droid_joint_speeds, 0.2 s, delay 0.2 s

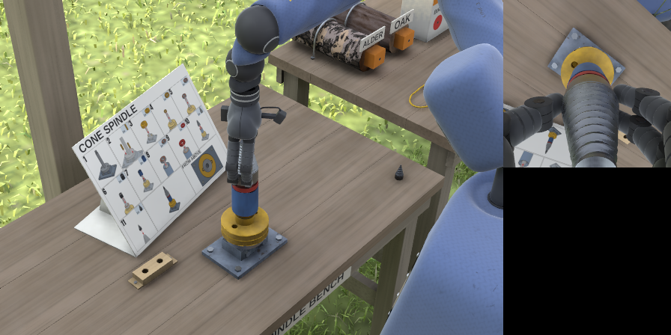R joints 124 30 -114 118 -71 23 52, 657 -95 242, -1 1 -100, -55 84 2, 48, tips 0 -35 176, 15 36 178, -15 35 178. Torso joints 571. Base. Camera -255 856 1297, 53 -57 -62, -73 -69 1

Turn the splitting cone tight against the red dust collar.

[-0.09, 0.02, 0.14, 0.01, -0.14, -0.06, 1.62, 0.78, 0.000, 0.000, 0.000, 0.000, 0.000, 0.000, 0.000, 0.000, 0.000, -0.003, 0.000, 0.000, 0.00]
